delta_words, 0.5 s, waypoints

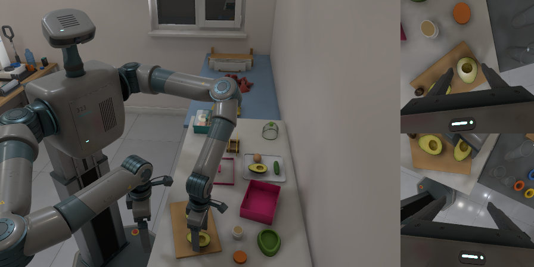R -186 813 651, 0 100 0, 14 0 -99, 128. L -16 937 717, -1 100 0, -30 0 -95, 87. Base. Camera 989, -1 56 83, 100 2 0

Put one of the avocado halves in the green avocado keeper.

R right 0 L down 9 tipaway 0 B500500500
